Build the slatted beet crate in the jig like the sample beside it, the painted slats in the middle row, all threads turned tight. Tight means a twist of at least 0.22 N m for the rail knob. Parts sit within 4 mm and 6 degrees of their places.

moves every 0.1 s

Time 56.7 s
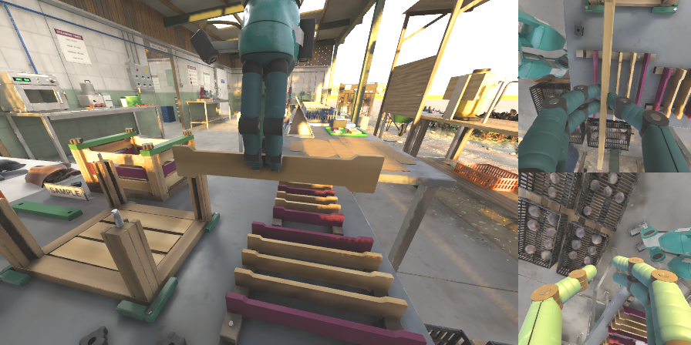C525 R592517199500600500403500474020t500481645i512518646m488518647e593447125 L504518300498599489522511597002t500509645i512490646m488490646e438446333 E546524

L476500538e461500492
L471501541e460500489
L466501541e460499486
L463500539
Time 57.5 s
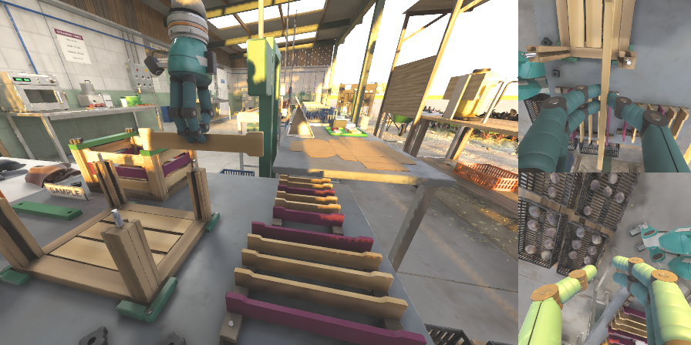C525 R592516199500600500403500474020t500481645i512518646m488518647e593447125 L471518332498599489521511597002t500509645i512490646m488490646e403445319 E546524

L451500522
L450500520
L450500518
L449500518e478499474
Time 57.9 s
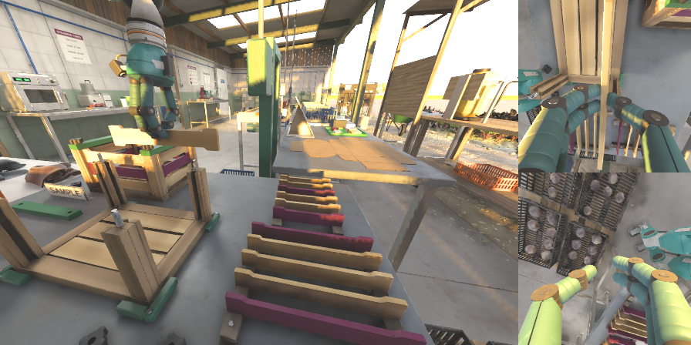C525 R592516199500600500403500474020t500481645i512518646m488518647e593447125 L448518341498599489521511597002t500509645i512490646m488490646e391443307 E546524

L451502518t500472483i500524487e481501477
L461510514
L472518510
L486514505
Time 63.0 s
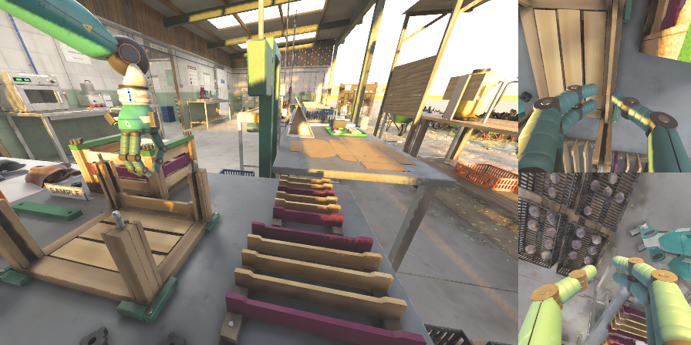C525 R592517199500600500403500474020t500481645i512518646m488518647e594447125 L436539346498600491521510597018t500518645i512483646m488483646e390445308 E546524

L527458486
L535467483
L541478480
L543487479
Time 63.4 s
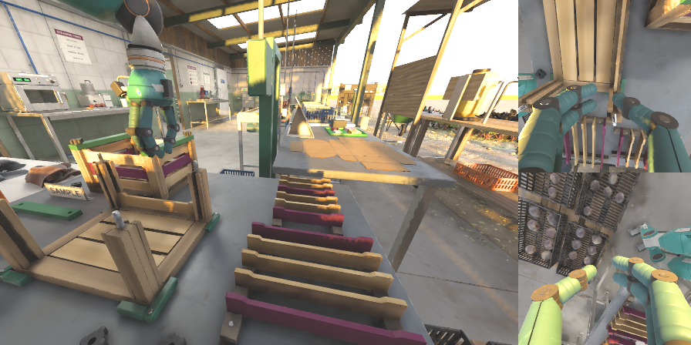C525 R592517199500600500403500474020t500481645i512518646m488518647e594447125 L452526338497600490521510597019t500519645i512482646m488482646e391444308 E546524

L538495481
L534499483
L537500479
L543500474
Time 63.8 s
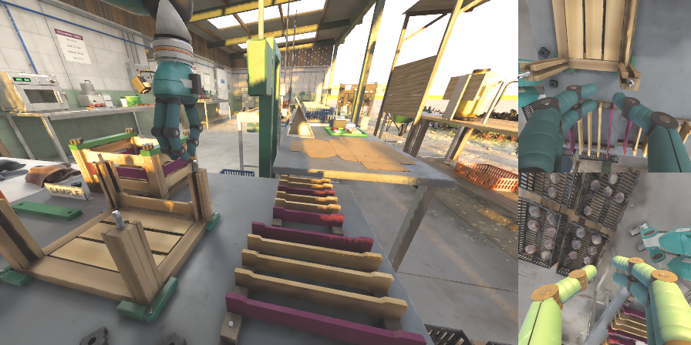C525 R592517199500600500403500474020t500481645i512518646m488518647e594447125 L468526329497599490521510597020t500519645i512482646m488482646e399445316 E546524

L546500471
L545500470
L544500468e541501524
L542500466e545499521
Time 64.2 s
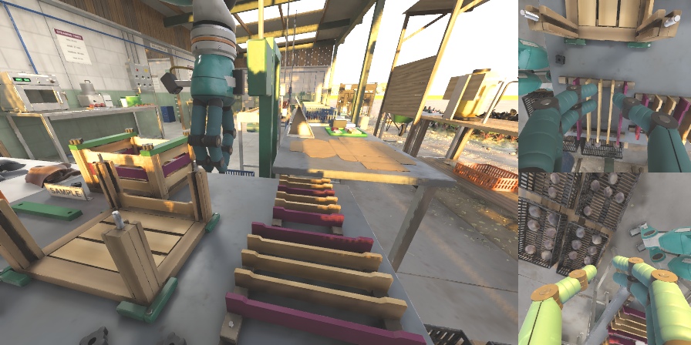C525 R592517199500600500403500474020t500481645i512518646m488518647e594447125 L486526316497599490521510597020t500519645i512482646m488482646e415447327 E546524

L540500464
L537501465
L531499470
L525501474
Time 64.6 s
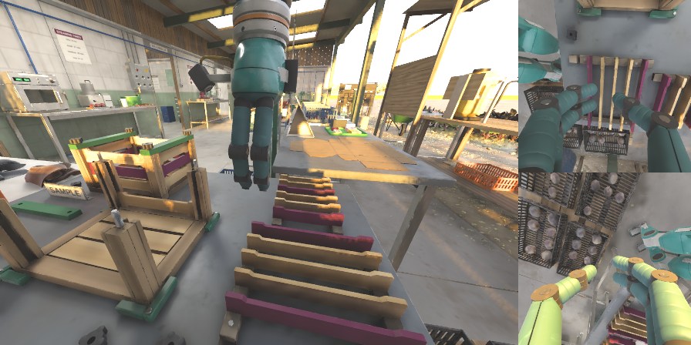C525 R592516199500600500403500474020t500481645i512518646m488518647e593447125 L503525300497599490521510597020t500519645i512482646m488482646e436447334 E546524

L527506471
L532513466e553506503
L532524466
L528534471
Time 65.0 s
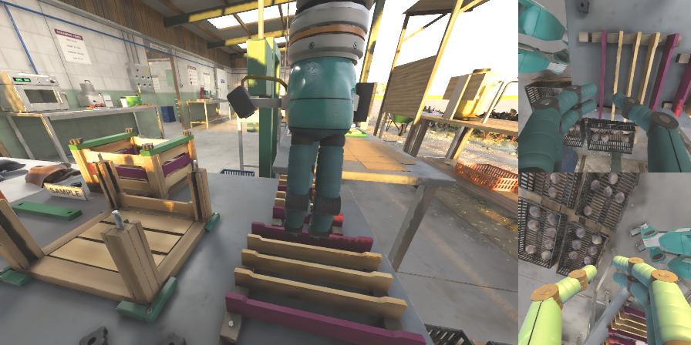C525 R592517199500600500403500474020t500481645i512518646m488518647e593447125 L516533286497599490521510597020t500519645i512482646m488482646e458451335 E546524

L519544479
L513548487
L506545494
L502537498e508522499
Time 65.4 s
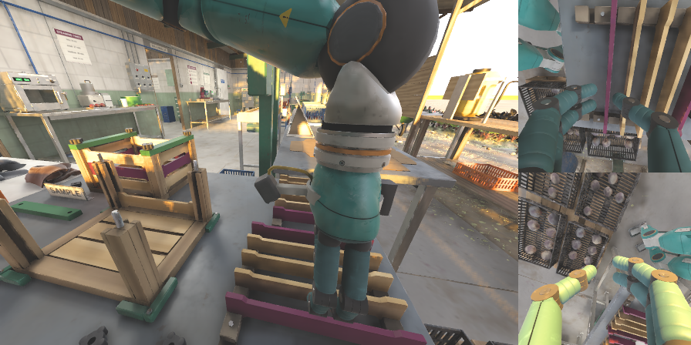C525 R592517199500600500403500474020t500481645i512518646m488518647e593447125 L521553280497599490521511597020t500519645i512482646m488482646e471465334 E546524

L500521500e503511499
L500507500e500503500
Le499500501
hold
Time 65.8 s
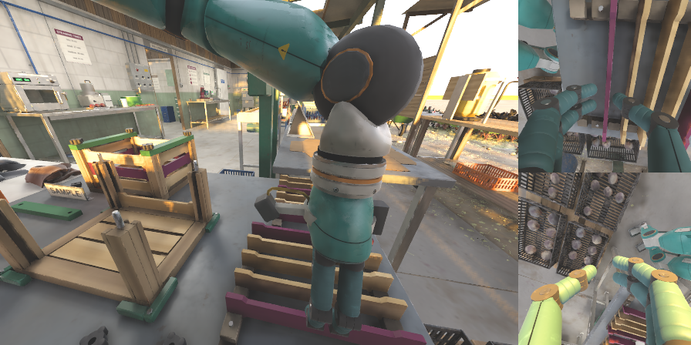C525 R592517199500600500403500474020t500481645i512518646m488518647e594447125 L521557280497599490521511597020t500519645i512482646m488482646e472468333 E546524

L500501501
L501508500
L501517500
L500521500499500500500
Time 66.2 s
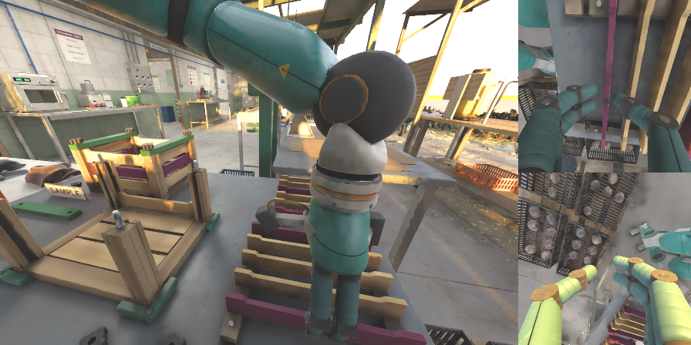C525 R592517199500600500403500474020t500481645i512518646m488518647e593447125 L521562281497599490521511597020t500519645i512482646m488482646e473470333 E546524

L500520500t500497500i500504500m500503500
L500518500t500496500m500504500
L501515500i500504500
L500509500t500496500i500505500m500504500
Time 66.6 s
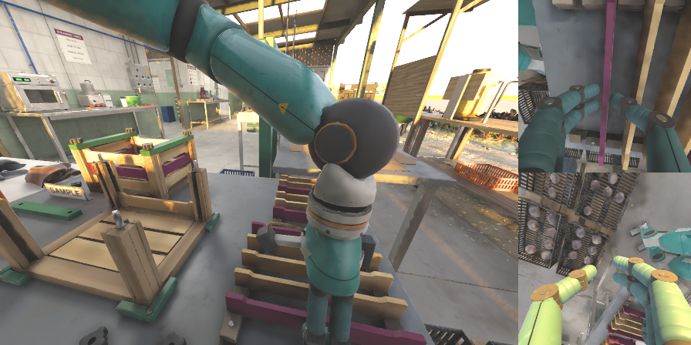C525 R592517199500600500403500474020t500481645i512518646m488518647e593447125 L521569280497599489521511597012t500515645i512486646m488486646e474476333 E546524

L500503500t500496500m500504500
Lt500496500i500505500m500504500
Lt500496500i500505500m500504500
Lt500501500i500501500m500504500
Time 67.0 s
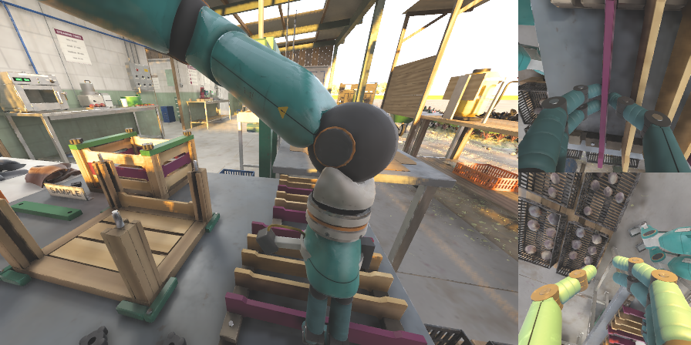C525 R592517199500600500403500474020t500481645i512518646m488518647e593447125 L521569280498599489521511597005t500512646i512490647m488489647e474477333 E546524

Lt500499500i500501500m500499500
Lt500488495i500510496m500508497
Lt500476487i500518491m500516492
Lt500470480i500525486m500523487
